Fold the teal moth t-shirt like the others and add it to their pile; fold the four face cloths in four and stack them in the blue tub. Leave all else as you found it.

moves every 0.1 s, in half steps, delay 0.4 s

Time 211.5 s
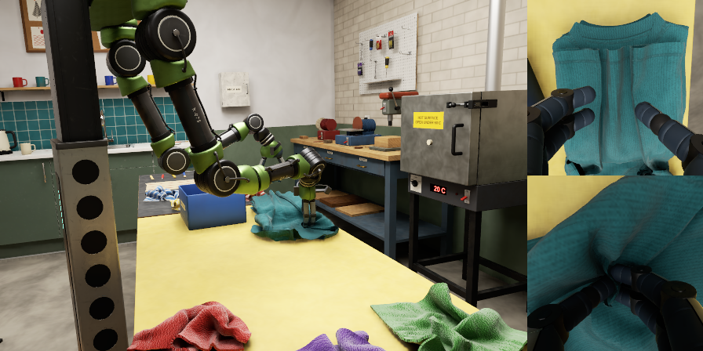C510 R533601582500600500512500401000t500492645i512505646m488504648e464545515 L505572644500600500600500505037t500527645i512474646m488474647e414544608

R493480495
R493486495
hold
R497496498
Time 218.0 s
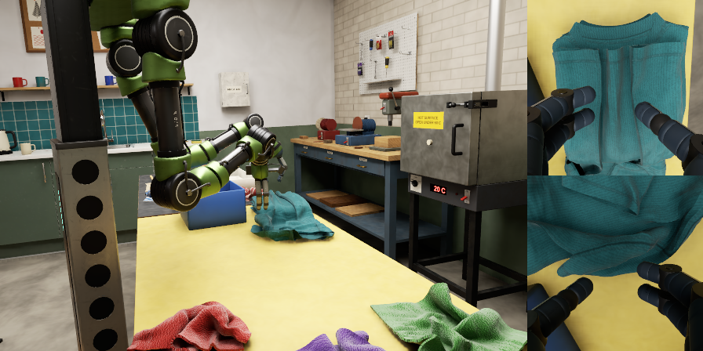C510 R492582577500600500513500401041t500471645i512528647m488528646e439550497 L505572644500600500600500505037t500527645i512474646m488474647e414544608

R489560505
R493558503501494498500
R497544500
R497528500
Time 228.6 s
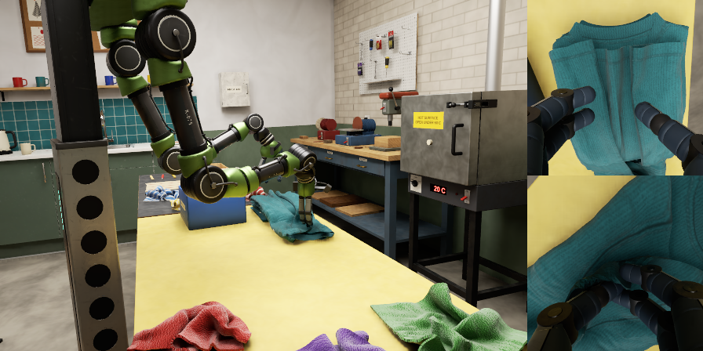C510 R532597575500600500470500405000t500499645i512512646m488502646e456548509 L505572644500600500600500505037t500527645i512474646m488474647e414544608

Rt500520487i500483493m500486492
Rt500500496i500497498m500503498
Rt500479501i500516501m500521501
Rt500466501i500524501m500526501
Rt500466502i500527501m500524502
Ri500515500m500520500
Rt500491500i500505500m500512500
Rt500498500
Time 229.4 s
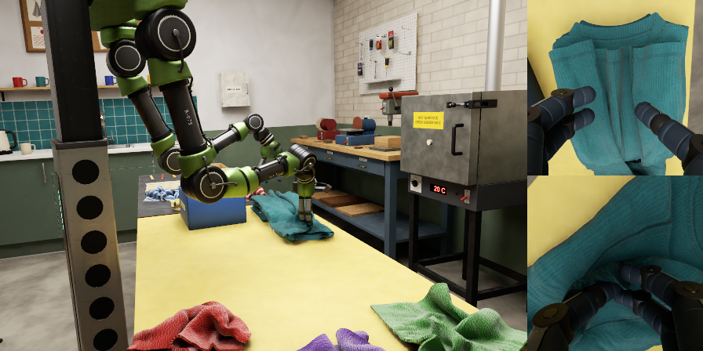C510 R532597575500600500470500405000t500496643i512513645m488506645e456548509 L505572644500600500600500505037t500527645i512474646m488474647e414544608

hold
hold
hold
hold
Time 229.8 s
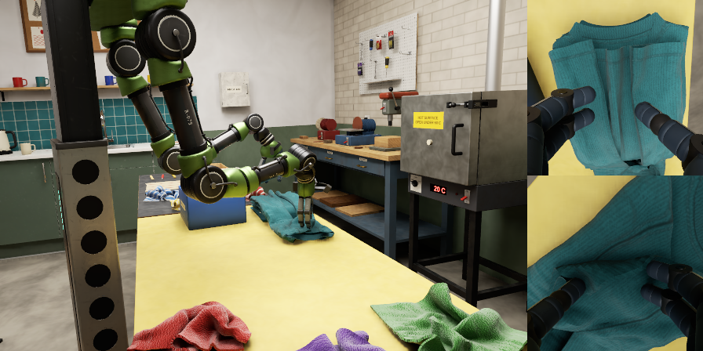C510 R532597575500600500470500405055t500463646i512537646m488533646e456548509 L505572644500600500600500505037t500527645i512474646m488474647e414544608

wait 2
R498496499
R500490500
R500482500
R503474500
R503468500
R503466500500498500500
R501464498500496500500
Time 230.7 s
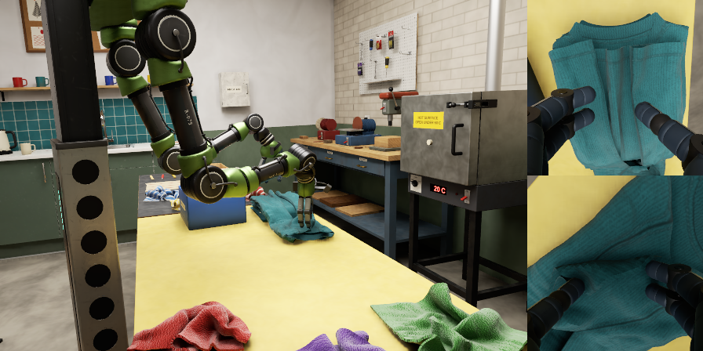C510 R532596575500600500470500405056t500463646i512536647m488536647e456548509 L505572644500600500600500505037t500527645i512474646m488474647e414544608

R501464498500494500500
R501466498
R501470498500496500500
R501474498500496500500
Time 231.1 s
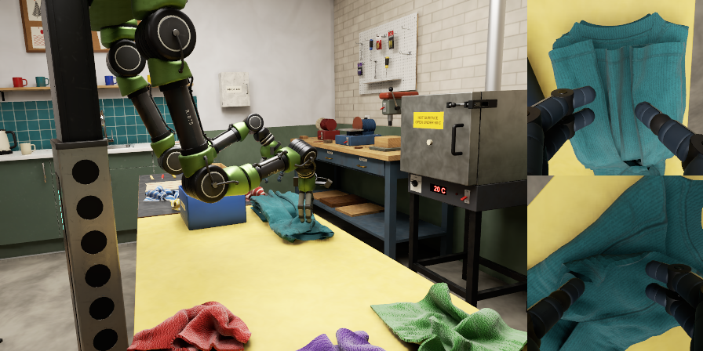C510 R533592575500600500470500405056t500463646i512536647m488536647e457548510 L505572644500600500600500505037t500527645i512474646m488474647e414544608

R500480497
R498484499
hold
hold
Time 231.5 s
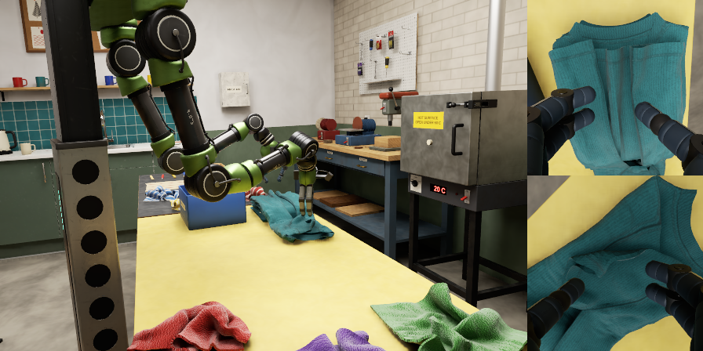C510 R534586575500600500472500404056t500463646i512536647m488536647e458548511 L505572644500600500600500505037t500527645i512474646m488474647e414544608

hold
R502496497500496500500t500497500i500503500m500504500 L501494478500508500500t500503500i500496500m500497500
R507492493500492500500t500493500i500507500m500507500 L503488455500514500500t500512500i500488500m500488500
R514488488500486500500 L507482424500524500500t500516500i500484500m500484500
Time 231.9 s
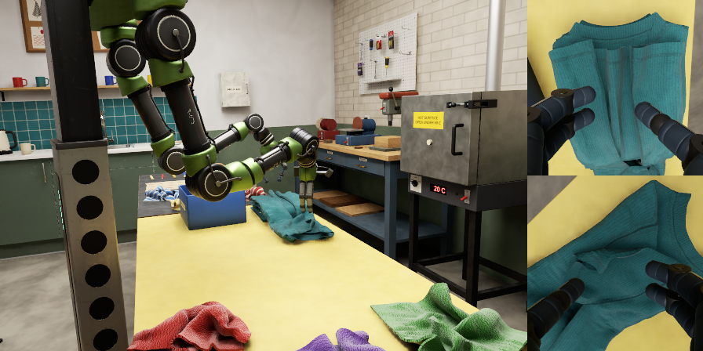C510 R534583575500600500474500404056t500463646i512536647m488536647e459547511 L505572644500600500600500505037t500527645i512474646m488474647e414544608

R519484484500484500500 L510478404500530500500
R520484482500480500500 L511476392500534500500
R521482481500480500500 L510474387500536500500t500503500
R521482481500480500500m500501500 L510476387500536500500
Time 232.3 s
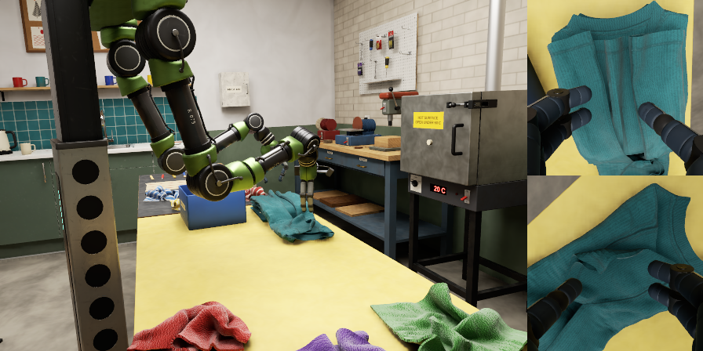C510 R534583575500600500476500403064t500459646i512540647m488540647e459547511 L506571640500600500600500501049t500533645i512468647m488468647e414544607

R521484481500480500500 L511478385500536500500
R518486481500482500500 L508486385500536500500
R520488480500484500500 L508494385498538499500
R520492480500484500500 L504506385497538500500
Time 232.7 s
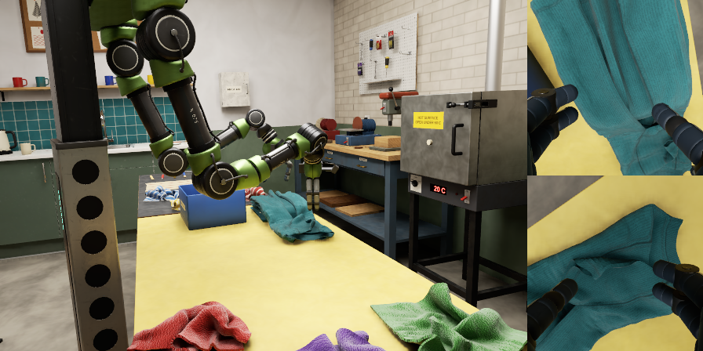C510 R538580572500600500487500401069t500456646i512543647m488542646e463546512 L508567622500600501598500481069t500543645i512458647m488458647e414545603

R521494478500486500500 L502514386497538500500
R520496480500486500500 L500522387500538500500
R519496477500488500500 L498526388498538499500
R519498477500488500500 L498530388498538499500
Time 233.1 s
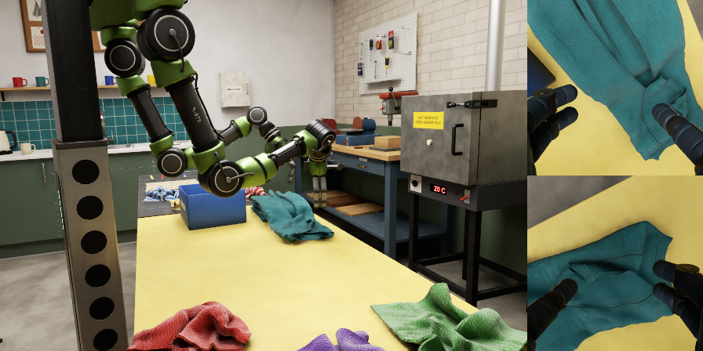C510 R542578568500600500499500400070t500456646i512543647m488543646e468545512 L510565600500600501590500457069t500544645i512458646m488458647e415545597

R519498477498488499500 L498530388498538499500
R519498477498488499500 L498530388500538500500
R518498478500488500500 L497530390500538500500
R517498480500490500500 L497528397498534499500
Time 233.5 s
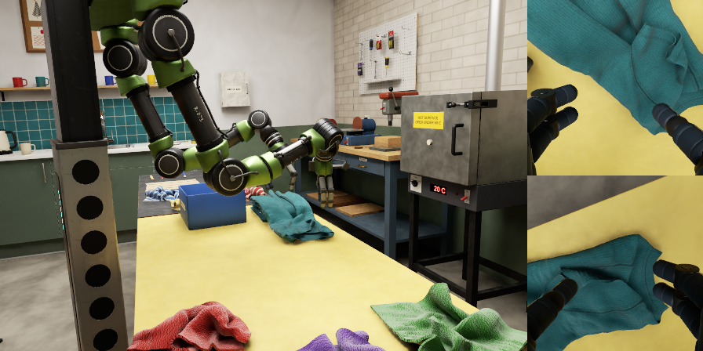C510 R545578565500600500506500400070t500456646i512543647m488543646e470544512 L510569583500600501580500441069t500544645i512458646m488458647e415545594

R516498482500492500500 L498526410497530500500
R512498487500494500500 L497520429497524500500
R507498490500494500500 L498512447500518500500
L496506470500510500500
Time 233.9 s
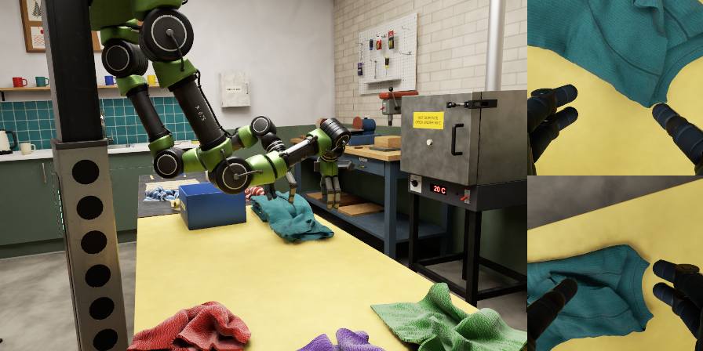C510 R549578561500600500513500401070t500456646i512543647m488543646e473543512 L510574564500600501565501424069t500544645i512458646m488458647e417544589

L498502486
L497500498498502499500
R497498500
hold
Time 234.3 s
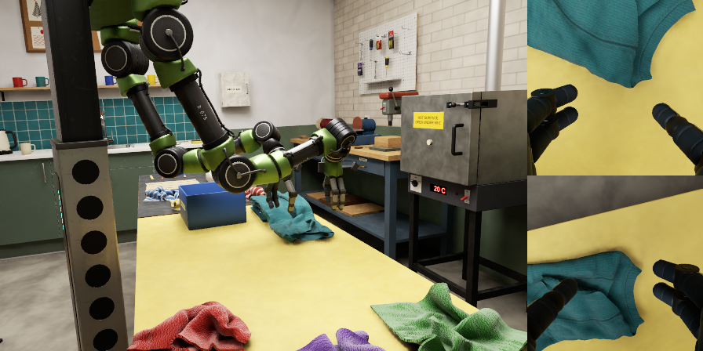C510 R551578558500600500517500401070t500456646i512543647m488543646e476542512 L510578552500600501554501416069t500544645i512458646m488458647e419543585

hold
hold
hold
R496498502
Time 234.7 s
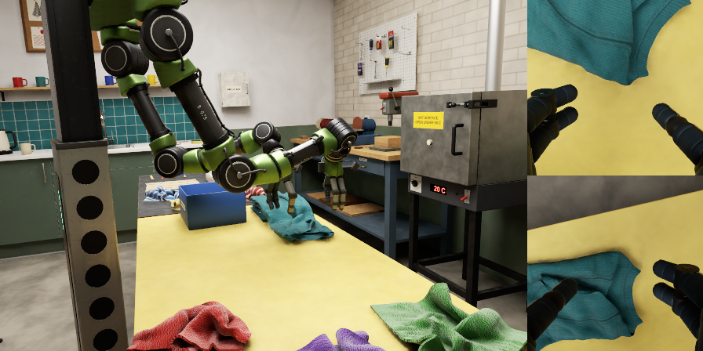C510 R551578558500600500518500402070t500456646i512543647m488543646e476542512 L510578551500600500553500415069t500544645i512458646m488458647e419543585

L496498502
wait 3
R496508499t500504500i500496500m500496500 L502508497500502500500t500496500i500504500m500504500
R493520495t500505500i500495500m500495500 L507520493500504500500t500495500i500505500m500505500
R490536493i500495500m500495500 L513536489500508500500t500495500i500505500
R490546490500498500500i500498500m500498500 L518546486500512500500
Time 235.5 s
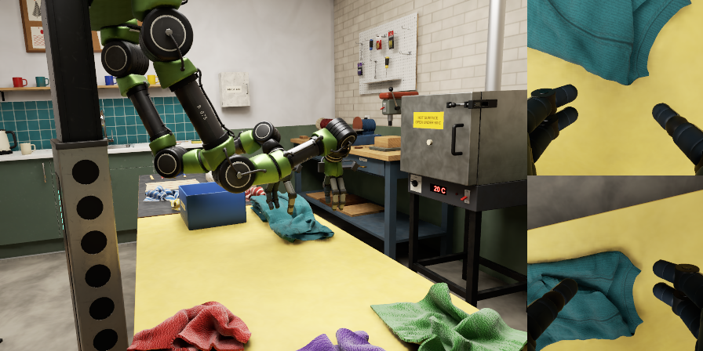C510 R551578558500600500518500402070t500456646i512543647m488543646e476542512 L510578551500600500553500415069t500544645i512458646m488458647e419543585

R490552490t500511498i500492499m500492499 L519552484500514500500t500488498i500509499m500509498
R489554492t500504500i500497500m500497500 L519554484500514500500t500495500i500504500m500504500
R489556492500498500500t500512498i500490499m500490499 L515556486498512499500t500501500i500500501m500499500
R491556496t500496501i500502501m500502501 L511556488i500497501m500497501
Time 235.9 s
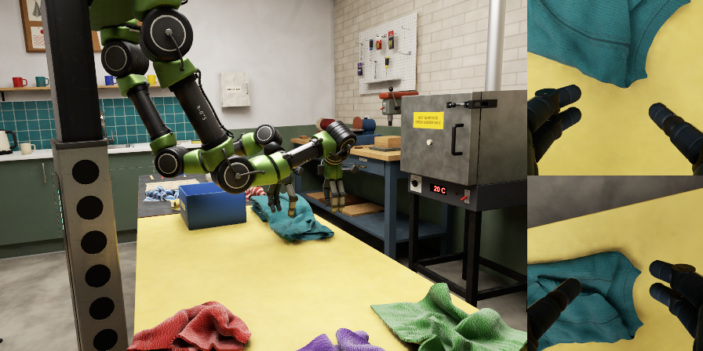C510 R551582558500600500518500402061t500460646i512538647m488538647e474543511 L512582550500600500550500414060t500539645i512462647m488462647e421542584

R492552497i500503500 L506554492i500497500
R496548499t500493501 L503548495501502498500m500499500
R496538499 L501538498
R497528500i500501500 L500528500
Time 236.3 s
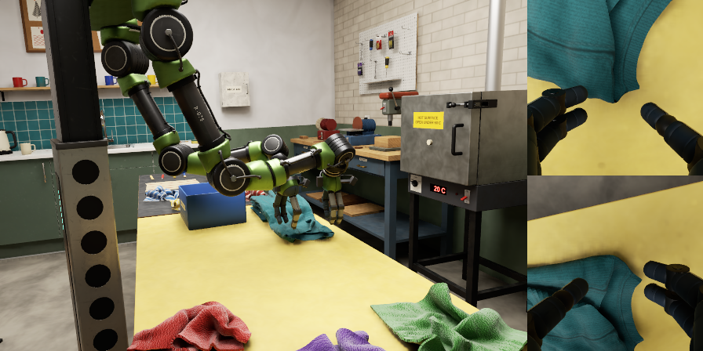C510 R549591556499600500519500402046t500469645i512532646m488532646e471544510 L515591547500600500543500410053t500535645i512465647m488465647e424541583

R497516500 L499518502
R497510500 L497510500
R497506500 L497506500
R497506500 L497506500
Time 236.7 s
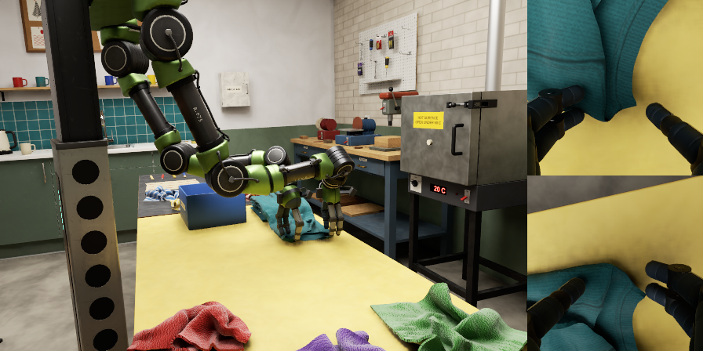C510 R549599556499600500519500402056t500463646i512536646m488536647e471544509 L516600546500600500542500409057t500538645i512463647m488464647e425540583

R497506500 L497508500
R497506500 L497508500
R497506500 L497508500
hold
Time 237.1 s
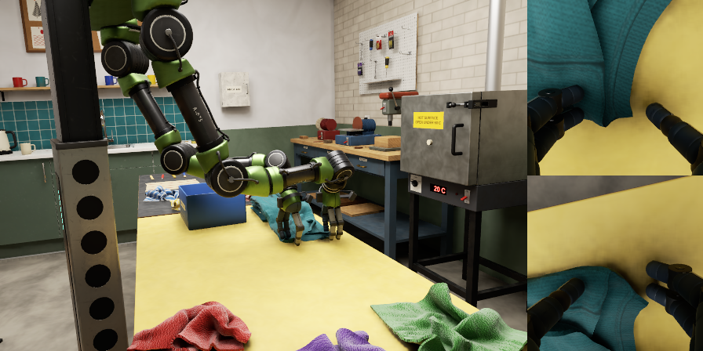C510 R549602556499600500519500402057t500463646i512536646m488536647e471544509 L516602546500600501542500409057t500538645i512463646m488464647e425540583

R497506500498500499500t500499500
hold
L496508502i500501501
hold
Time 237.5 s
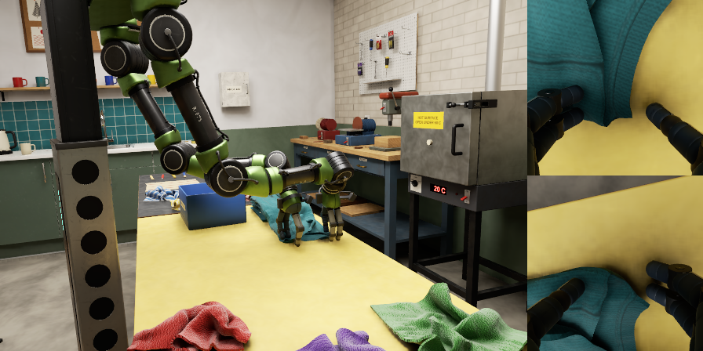C510 R549602556500600501519501402056t500463645i512536646m488536647e471544509 L516602546500600501542501409057t500538645i512463646m488463646e425540583

L496508502497500500500
hold
Rt500498501
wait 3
Li500501501m500500501
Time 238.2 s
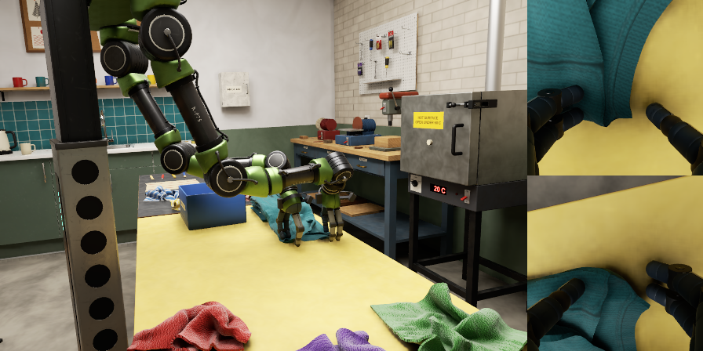C510 R549602556500600501519501402056t500463645i512536646m488536647e471544509 L516602546500600501542501409057t500538645i512463646m488463646e426540583

hold
hold
Rt500497500
hold
hold
Rt500497501
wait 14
Rt500499500i500499500m500499499 Lt500499500i500502501m500501500
Rt500504500i500495500m500495499 Lt500495500i500505500m500505500
R498506503t500505500m500495500 L495508504
R497506505t500505500i500495500m500495500 L495508507t500495500i500505500m500505500
R497506505t500505500i500495500m500495500 L495508507t500495500i500505500m500505500
R497506505t500505500i500495500m500495500 L495508507t500495500i500505500m500505500
Ri500495500m500495500 Lt500495500i500505500m500505500
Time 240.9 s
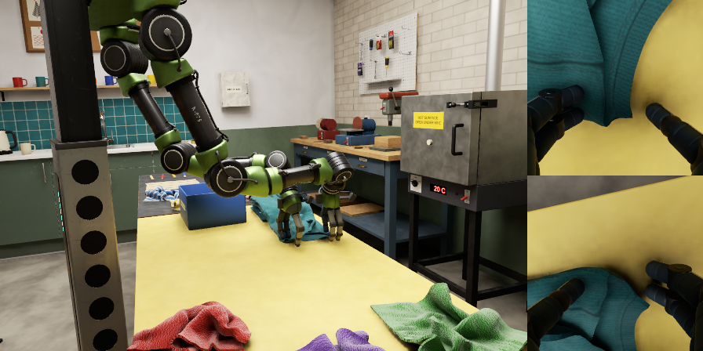C510 R549602556500600501519501402055t500463645i512535646m488535646e471544509 L516602546500600501542501409056t500537645i512464647m488464647e426540583

R498504503t500504500i500495500m500495500 L497508505t500495500m500505500
R498504503t500504500i500495500m500495500 L497508505t500495500i500504500
R498506503t500504500i500495500m500495500 L494508505t500496500m500505500
R498506503t500504500i500495500m500495500 L494508505t500496500i500504500
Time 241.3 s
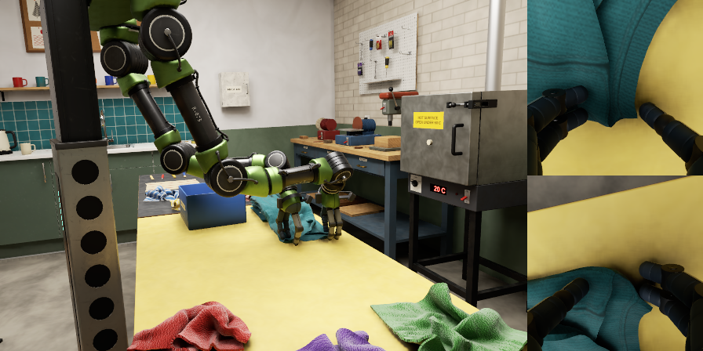C510 R548602557500600501519501402045t500467645i512529647m488529646e471544510 L516602547500600501542501409046t500530645i512468646m488468646e425540583

R498506503t500504500i500495500m500495500 Lt500496500i500504501m500504500
R498504503i500495500m500495500 L497508505t500496500m500504500
R498504503t500504500i500495500m500495500 L497508505t500496500i500503501m500504501
R498506503i500495500m500495500 L495508507t500496501i500504501
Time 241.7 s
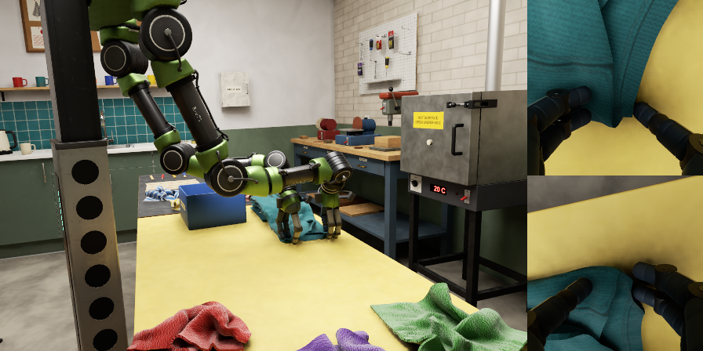C510 R548602558500600501519501402035t500471645i512523646m488523646e471544510 L516602548500600501542501409036t500524645i512471646m488472646e424540584

R498506503t500504501i500495500m500495500 L495508507t500496500m500504500
R498504503i500495500m500495500 L495508507t500495500i500504500m500505500
R498504503t500504501i500495500m500495500 L495508507t500494499i500504500
R498506503t500505500i500495500m500495500 Lt500495500i500504501m500504501
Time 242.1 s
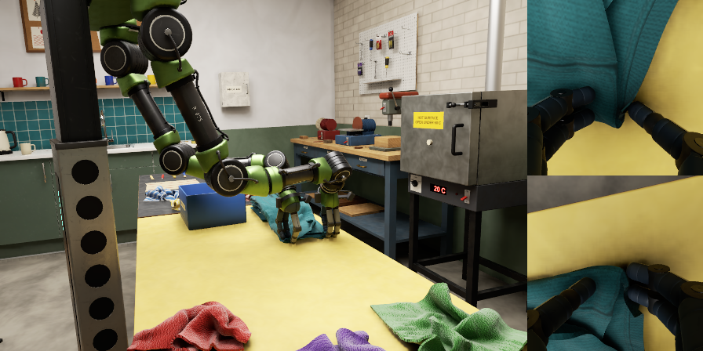C510 R548602559500600501519501402027t500474645i512518646m488518647e471544510 L515602549500600501542501409029t500520645i512474646m488474646e424540584

Rt500505500i500495500m500494500 L495508504t500495500m500504501
Rt500505500i500495500m500494500 Lt500495500i500504500m500504500
Rt500500501i500495500m500494499 Lt500495500i500505500m500505500
Rt500499500i500494500m500493499 Lt500494500i500505500m500506500
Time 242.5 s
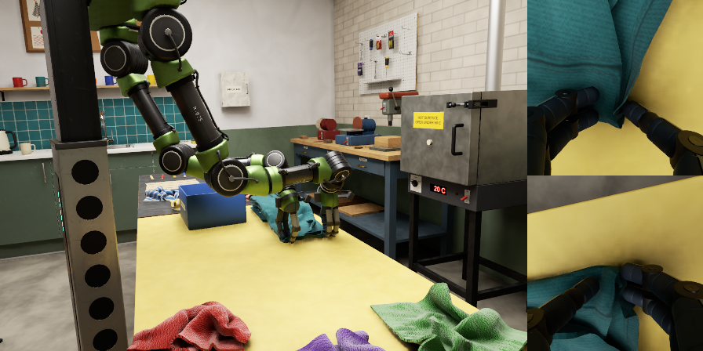C510 R548602559500600501519501402019t500477646i512513647m488513647e471544510 L515602550500600501542501409021t500516646i512478646m488478646e424541584

Ri500494500m500493499 Lt500495500
Ri500494500 Lt500494500i500504500m500505500
Rt500501500i500498499m500498499 Lt500494499i500505500m500501500
Rt500511497i500492496m500492496 Lt500494499
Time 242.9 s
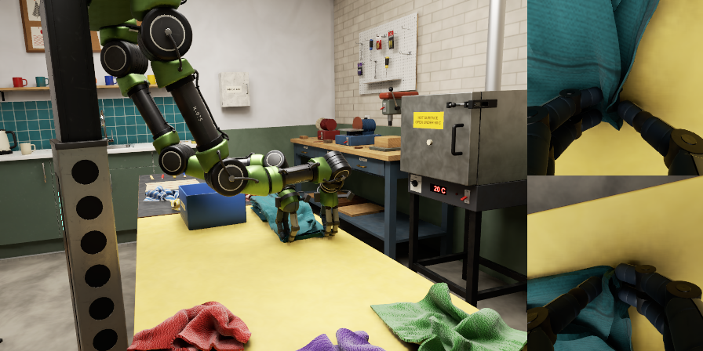C510 R548602560500600501519501402011t500480646i512507647m488508647e471544511 L515602550500600501542500409011t500510646i512481646m488482647e423541584

Rt500521492i500486492m500484492 Lt500498499i500505500
Rt500526488i500481489m500480489 Lt500493497i500504499m500505499
Rm500482490 Lt500483491i500512496m500513496
Lt500475485i500519492m500520492
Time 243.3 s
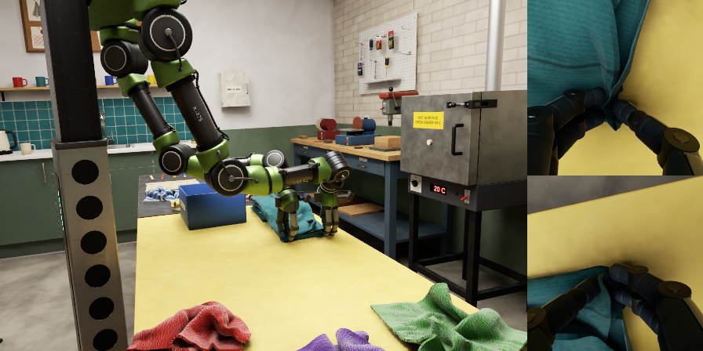C510 R548602560500600501519500402008t500479645i512503647m488505647e471544511 L515602550500600500542500409006t500507647i512483647m488484647e423541584

Lt500475484i500520491m500521491
Lt500477485
hold
hold
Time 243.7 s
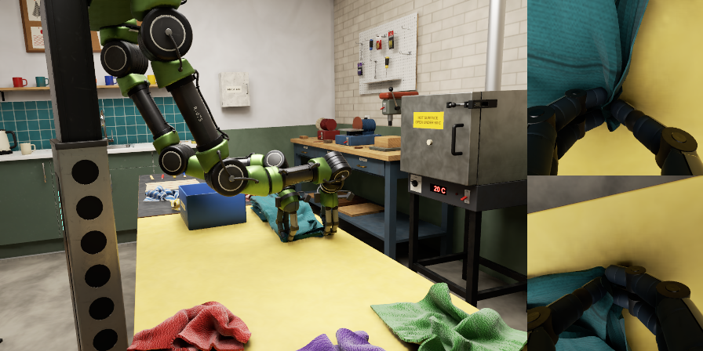C510 R548603560500600500519500402000t500486643i512500645m488501645e471544511 L515602550500600500542500409001t500503645i512485646m488485647e423541584

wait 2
R496492502 L494496505501500498500
R495478507500500497500 L493482510
R494460513501500496500 L490464515502498494500
R492444519502500494500 L490446517501498491500
R490436520502500494500 L488438521501498491500
R491434523502500494500 L488434523501498491500
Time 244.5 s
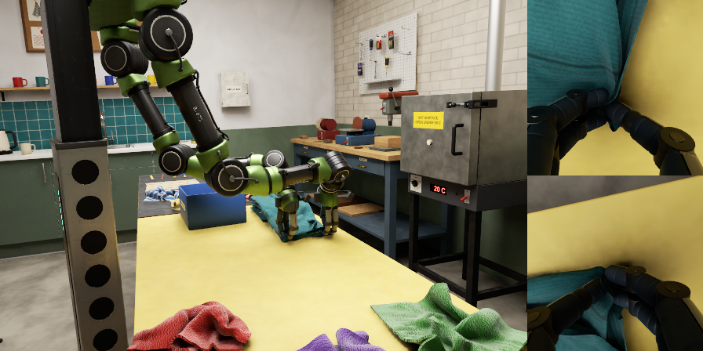C510 R548602560500600500519500402000t500486643i512500645m488500645e471544511 L515602550501600501542500409000t500501644i512486646m488486646e423541585

R490434525 L490436525503498492500
R490436527501500496500 L489438529503498492500
R491438530502500494500 L490440532503498492500
R488440533502500494500 L487440535503498492500
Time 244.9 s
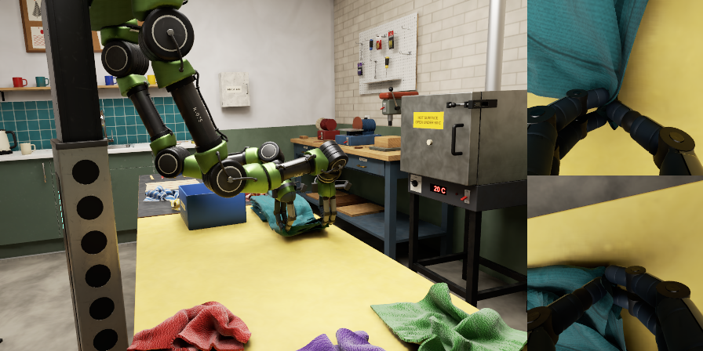C510 R547593563503600501519500402000t500486643i512500645m488500645e469545511 L514593553505600502543499410000t500500644i512486646m488486646e419543586

R487442535502500494500 L487442535502500494500
R486442537502500494500 L486442537502500494500
R488442538502500494500 L488442538502500494500
R489442536 L488442538502500494500
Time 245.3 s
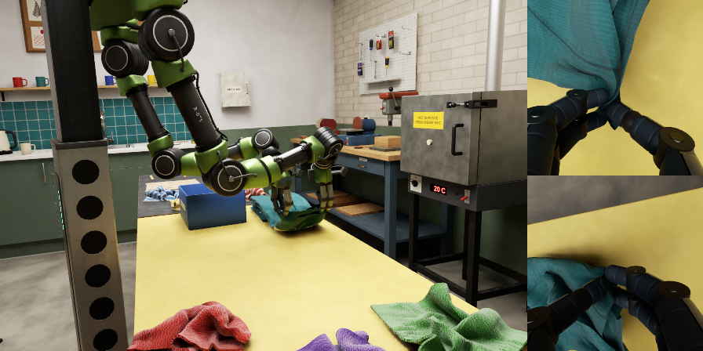C510 R546581568507600502519501402000t500486643i512500645m488500645e469544513 L512582559510599503544498410000t500500644i512486646m488486646e415545588

R489442536502500494500 L489444536502500494500
R489442536 L486444537502498494500
R486444537502500494500 L486444537502498494500
R487444540502500494500 L487446540502498494500
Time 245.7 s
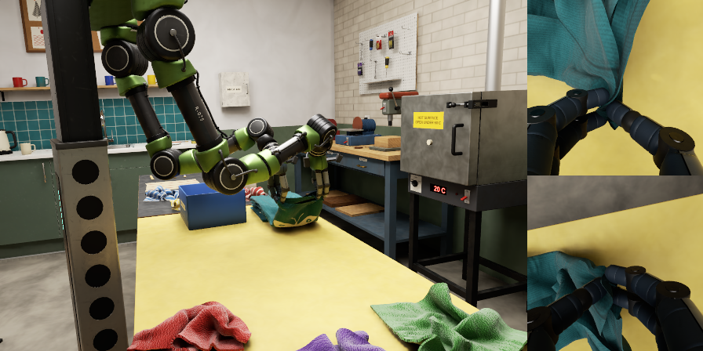C510 R544573574510599503519501402000t500486643i512500645m488500645e470544514 L511573565514599504544498410000t500500644i512486646m488486646e414545589

R484448543502500494500 L486448544502500494500
R485450546503500495500 L485452546502500494500
R484456550503500495500 L484456550503498492500
R484460553502500494500 L482460553
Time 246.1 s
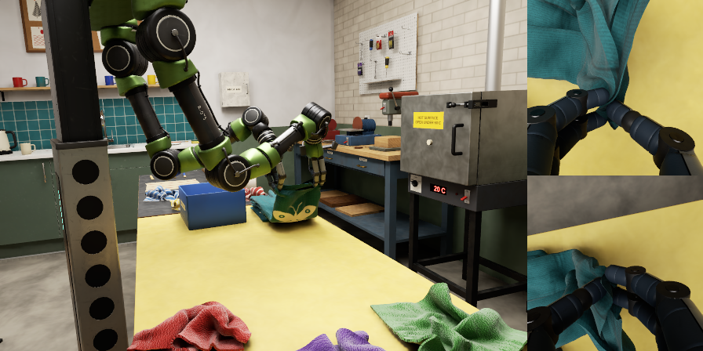C510 R542563580513599504519501402000t500486643i512500645m488500645e471543518 L509563571517598505545497411000t500500644i512486646m488486646e413545590

R482464556502500494500 L481464558502498494500
R482466556503500492500 L483468559502500494500
R481468558503500492500 L483470559502500494500
R482470556503500492500 L483470559502498494500
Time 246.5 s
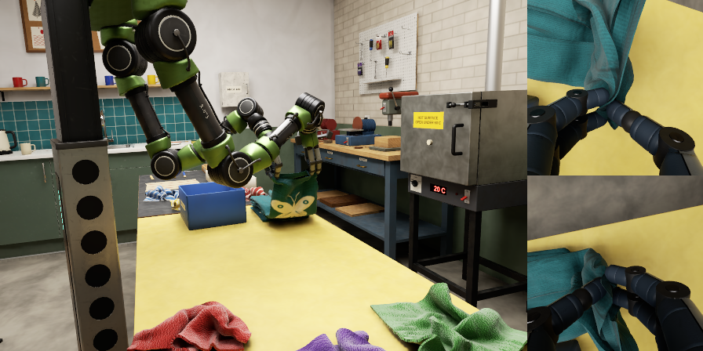C510 R540555589516599505519502402000t500486643i512500645m488500645e473541523 L507555580522597506545496411000t500500644i512486646m488486646e412546593

R483472554 L483472554502498494500
R485476548503500495500 L484476547503498495500
R488482538 L486480537
R491486526502500497500 L490486527502500497500
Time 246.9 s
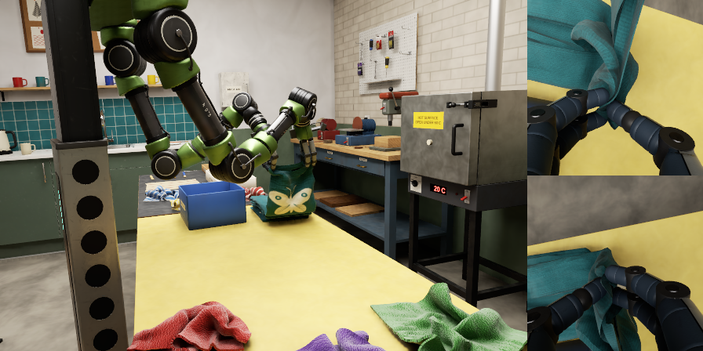C510 R537549599520598506519502402000t500486643i512500645m488500645e474539528 L504549590525597507545495411000t500500644i512486646m488486646e411546596

R494490515 L494490515501500498500
hold
hold
hold
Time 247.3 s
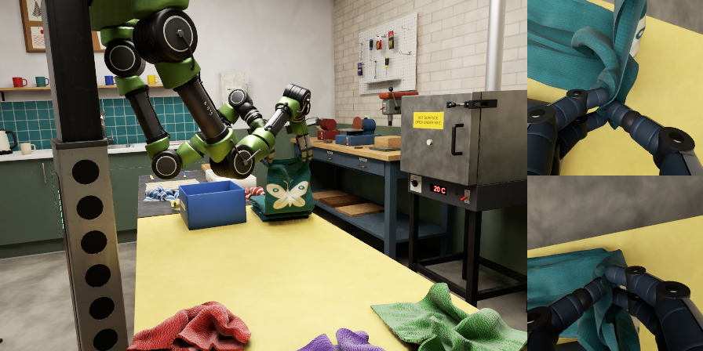C510 R536546606522597507519503402000t500486643i512500645m488500645e474537532 L502546597527596508546495411000t500500644i512486646m488486646e411546597

hold
hold
R498498496
L500500497
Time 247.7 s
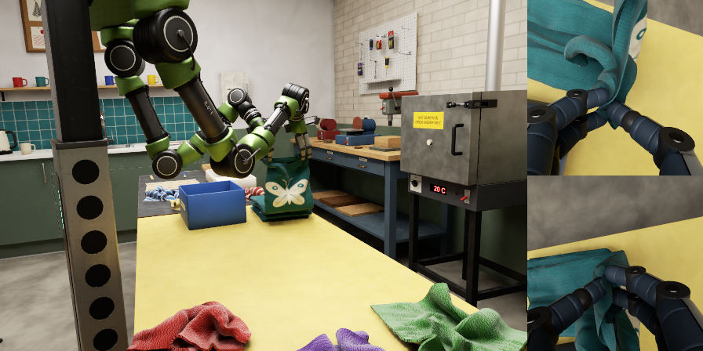C510 R535545607523597508520503402000t500486643i512500645m488500645e474537533 L502545599528596509546495411000t500500644i512486646m488486646e411546598

R500500497498500499500
R500500497
hold
R498498499
